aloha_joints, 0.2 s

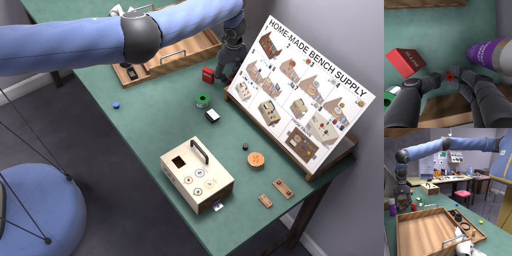R joints 88 4 -113 50 -67 15 133, 979 21 24, 2 6 -100, 99 12 3, 4, tips 0 -14 176, 15 12 178, -15 13 178. Torso joints 744. Base. Camera 609 -993 1159, 13 58 -80, 98 -22 0
[1.537, 0.072, -1.979, 0.876, -1.161, 0.255, 2.320, 0.03, 0.000, -0.014, 0.176, 0.015, 0.012, 0.178, -0.015, 0.013, 0.178, 0.744, 0.000, 0.000, 0.000]

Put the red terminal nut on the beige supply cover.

[1.554, 0.174, -1.926, 1.063, -1.088, 0.118, 2.416, 0.00, 0.000, -0.006, 0.173, 0.015, 0.006, 0.176, -0.015, 0.007, 0.176, 0.744, 0.000, 0.000, 0.000]
